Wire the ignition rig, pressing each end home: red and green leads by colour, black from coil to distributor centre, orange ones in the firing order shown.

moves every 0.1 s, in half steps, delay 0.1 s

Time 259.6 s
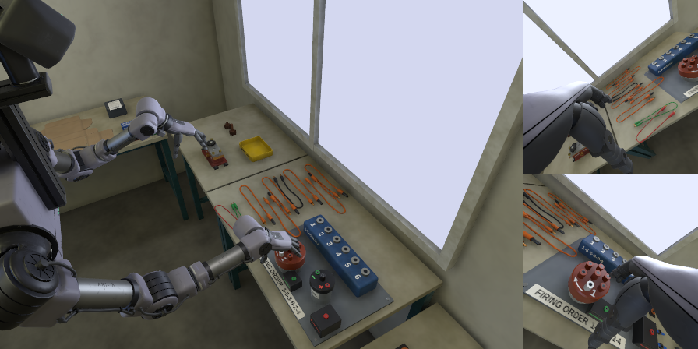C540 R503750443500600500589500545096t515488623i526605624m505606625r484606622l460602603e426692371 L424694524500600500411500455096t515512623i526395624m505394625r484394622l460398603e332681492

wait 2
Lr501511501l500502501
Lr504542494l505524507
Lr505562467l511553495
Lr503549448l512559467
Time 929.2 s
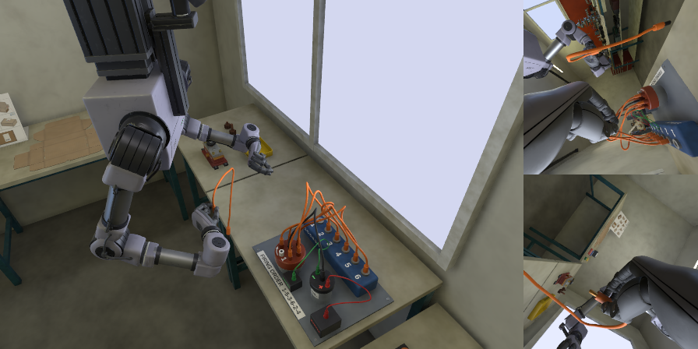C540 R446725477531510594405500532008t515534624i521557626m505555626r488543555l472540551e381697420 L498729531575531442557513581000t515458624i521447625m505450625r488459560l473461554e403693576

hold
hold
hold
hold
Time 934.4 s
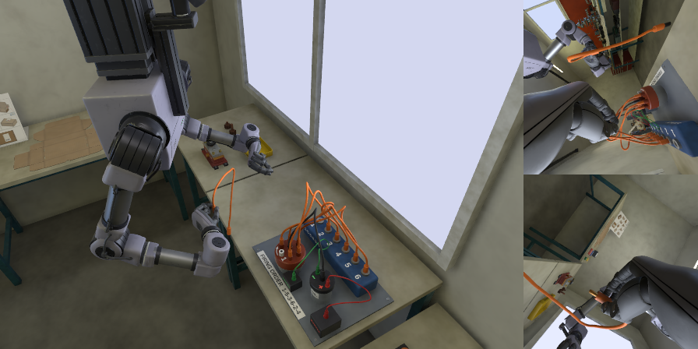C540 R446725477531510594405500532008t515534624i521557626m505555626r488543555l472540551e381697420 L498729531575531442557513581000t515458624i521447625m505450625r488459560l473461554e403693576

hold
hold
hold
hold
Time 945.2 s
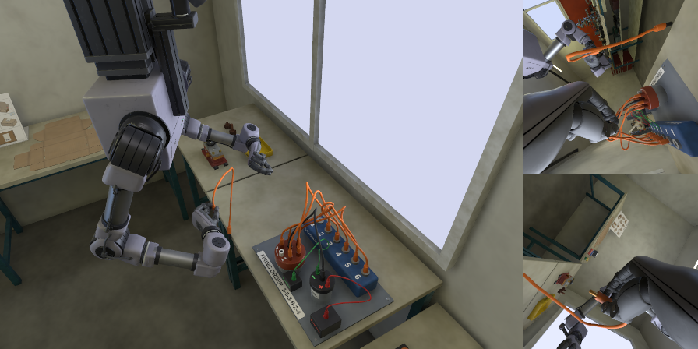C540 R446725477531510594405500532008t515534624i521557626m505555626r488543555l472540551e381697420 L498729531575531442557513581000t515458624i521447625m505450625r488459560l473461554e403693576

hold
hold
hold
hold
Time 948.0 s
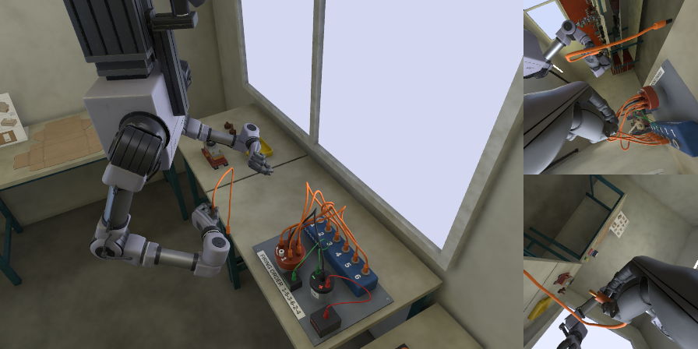C540 R446725477531510594405500532008t515534624i521557626m505555626r488543555l472540551e381697420 L498729531575531442557513581000t515458624i521447625m505450625r488459560l473461554e403693576

hold
hold
hold
hold
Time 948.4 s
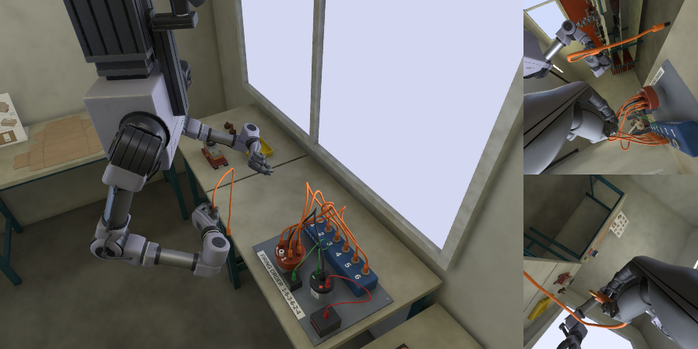C540 R446725477531510594405500532008t515534624i521557626m505555626r488543555l472540551e381697420 L498729531575531442557513581000t515458624i521447625m505450625r488459560l473461554e403693576

hold
hold
hold
hold
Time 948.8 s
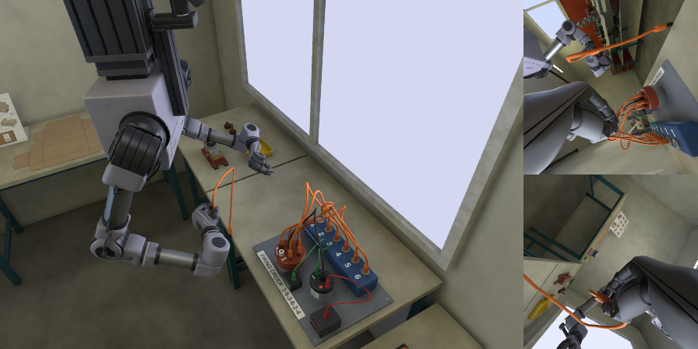C540 R446725477531510594405500532008t515534624i521557626m505555626r488543555l472540551e381697420 L498729531575531442557513581000t515458624i521447625m505450625r488459560l473461554e403693576

hold
hold
hold
hold
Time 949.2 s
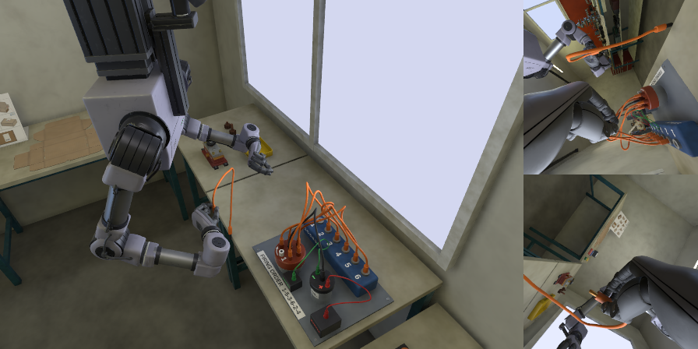C540 R446725477531510594405500532008t515534624i521557626m505555626r488543555l472540551e381697420 L498729531575531442557513581000t515458624i521447625m505450625r488459560l473461554e403693576

hold
hold
hold
hold
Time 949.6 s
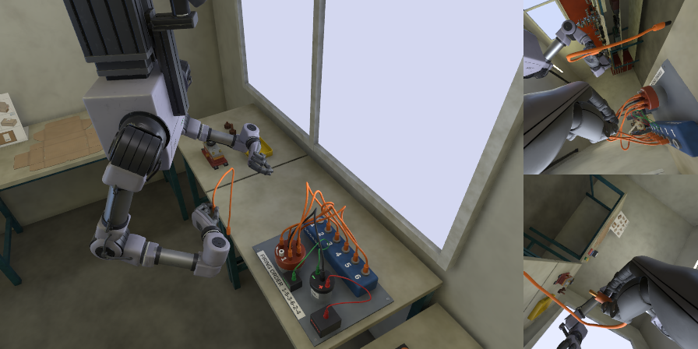C540 R446725477531510594405500532008t515534624i521557626m505555626r488543555l472540551e381697420 L498729531575531442557513581000t515458624i521447625m505450625r488459560l473461554e403693576

hold
hold
hold
hold
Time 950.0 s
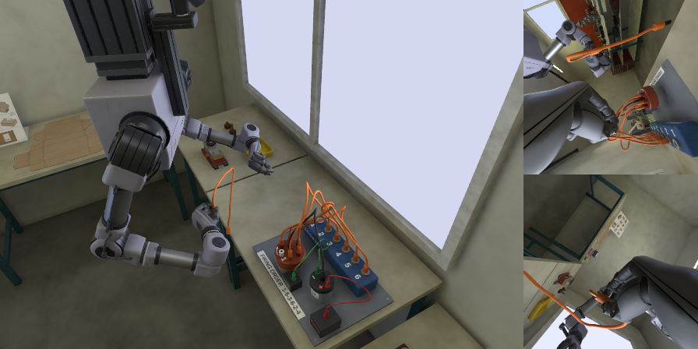C540 R446725477531510594405500532008t515534624i521557626m505555626r488543555l472540551e381697420 L498729531575531442557513581000t515458624i521447625m505450625r488459560l473461554e403693576

hold
hold
hold
hold
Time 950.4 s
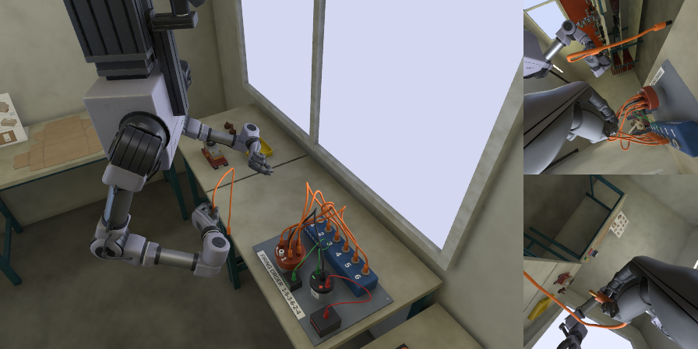C540 R446725477531510594405500532008t515534624i521557626m505555626r488543555l472540551e381697420 L498729531575531442557513581000t515458624i521447625m505450625r488459560l473461554e403693576

hold
hold
hold
hold
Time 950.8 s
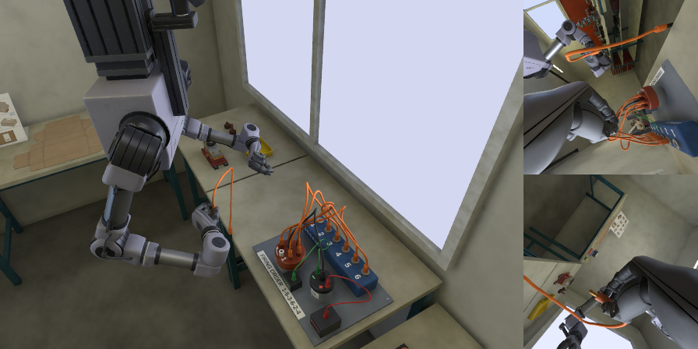C540 R446725477531510594405500532008t515534624i521557626m505555626r488543555l472540551e381697420 L498729531575531442557513581000t515458624i521447625m505450625r488459560l473461554e403693576

hold
hold
hold
hold
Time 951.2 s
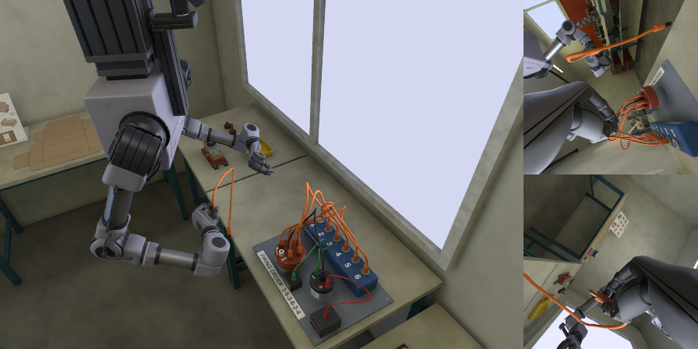C540 R446725477531510594405500532008t515534624i521557626m505555626r488543555l472540551e381697420 L498729531575531442557513581000t515458624i521447625m505450625r488459560l473461554e403693576

hold
R509482489t503525490i499485494m500487493 L492508493497498500500l500500501
R517464477503502497500t503527489m500486493 L483518483496496499500t500503500i500496500m500494500r500500502l500501502
R528446464504502495500i499484494 L471530470493496499500t500513501i501488501m500486501r500501505l500501504
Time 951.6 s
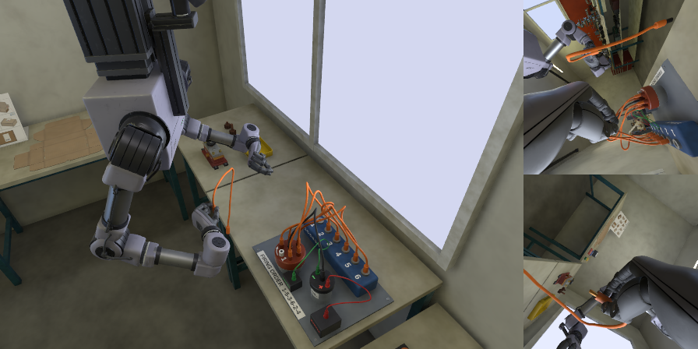C540 R447724476531510594405500532008t515534624i521557625m505555626r488543555l472540551e381697419 L498730531575530442557514581000t515458624i521447625m505450625r488459560l473461554e403693576

R536434458504502495500 L462536462491494498500t500517501i501486500m500482501r500501505l500501504
R551426459504504495500 L455544454490492497500t500514500i501488500
R563424467502508494500 L449550446490490497500
R572438483500510497500 L448548444490490497500r500500501
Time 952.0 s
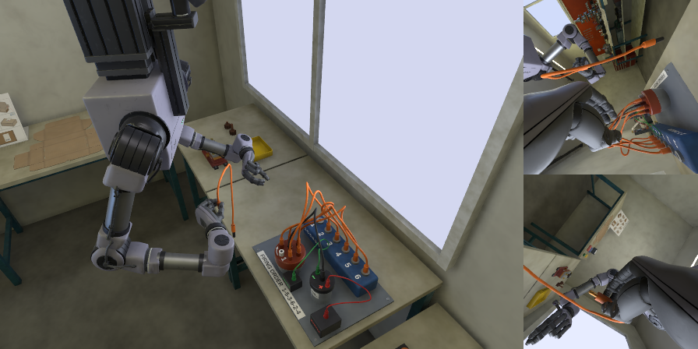C540 R454711468533507594406502533007t514534624i521557626m505555626r488543555l472540551e385698410 L491737523578526444554518583025t515473625i522434625m505433626r489460565l473463559e396696567

R579450500498512499500 L448546444491490498500i500499500
R578464517499512502500 L451540447491490498500
R567474529500512503500 L461532456491490498500
R559480535500510506500 L475518474491490498500
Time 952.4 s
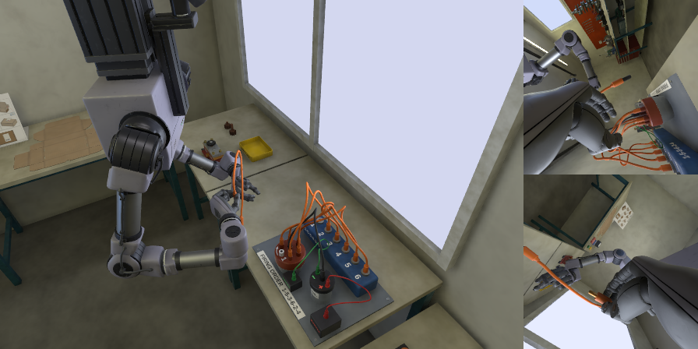C540 R468701467539508592408504539007t514534624i521557626m505555626r488543555l472540551e397702409 L482745513583521447548522585030t515476624i522431625m505431626r489460566l473463559e388697553

R554484533500508506500 L489508488494490498500
R545486528502506504500 L497502497495492496500
R537490524500506503500 L500502500495492496500
R530492520500504503500 L500502500497494497500
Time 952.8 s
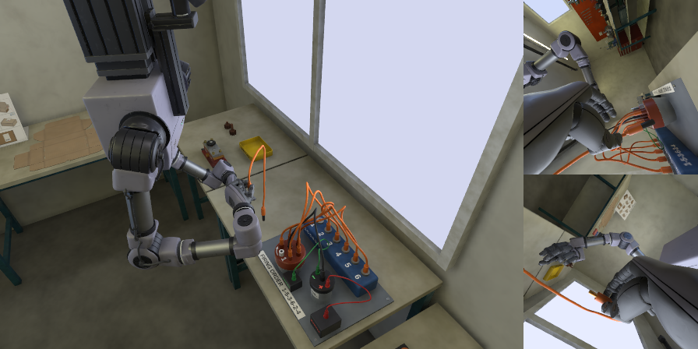C540 R481697474545509589411500545007t514534624i521557626m505555626r488543555l472540551e407706418 L477748509587516453542526587030t515476624i522431625m505431626r489460566l473463559e385697546

R523492517500504503500 L501500498497496497500
R512494510
hold
R500500500
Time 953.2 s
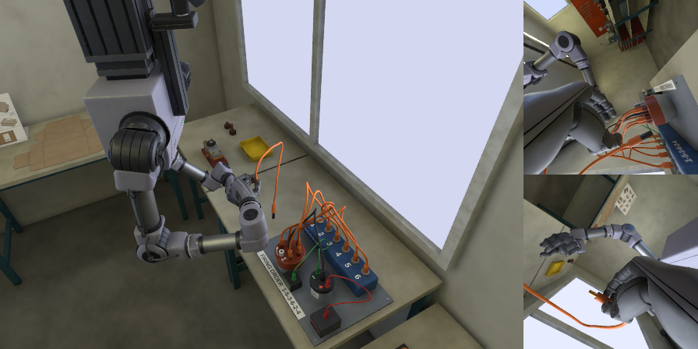C540 R486696477547510588412498548007t514534624i521557626m505555626r488543555l472540551e411706423 L477748509589513456540527588030t515476624i522431625m505431626r489460566l473463559e385698545

hold
hold
hold
hold
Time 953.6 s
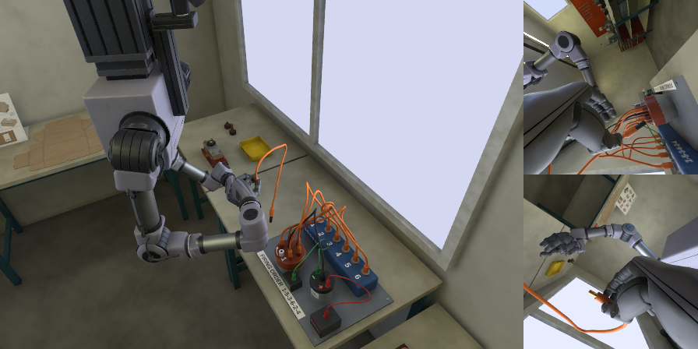C540 R486696477547510588412498548007t514534624i521557626m505555626r488543555l472540551e411706422 L477748508589513456540527588030t515476624i522431625m505431626r489460566l473463559e385698545

hold
hold
hold
hold
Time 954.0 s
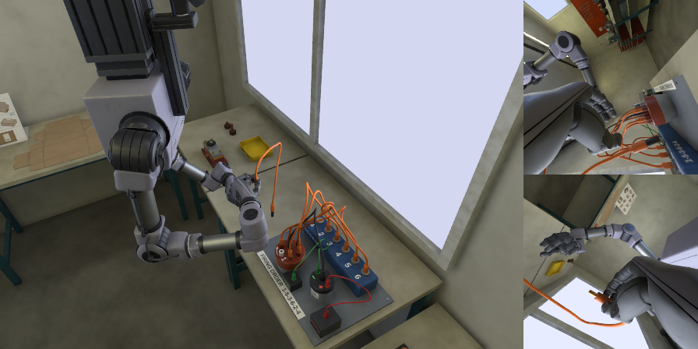C540 R486696477547510588412498548007t514534624i521557626m505555626r488543555l472540551e411706422 L477748509589513456540527588030t515476624i522431625m505431626r489460566l473463559e385698545

hold
hold
hold
hold
